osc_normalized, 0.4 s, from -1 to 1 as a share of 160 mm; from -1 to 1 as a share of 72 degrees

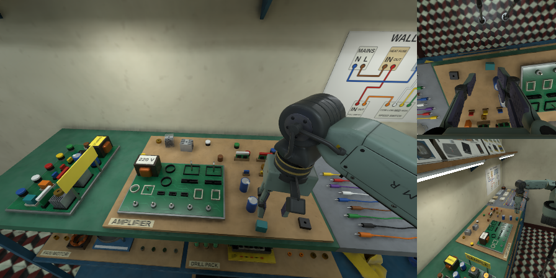R 473 -135 124, 0 0 -100, 13 99 0, 44. Base. Head 4 38. Camera 242 6 506, 79 5 -62, 7 -100 0

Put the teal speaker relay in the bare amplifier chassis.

[-0.006, 0.054, -0.326, -0.004, 0.005, -0.013, 0.27, 0.000, 0.000, 0.000, 0.000, 0.000]
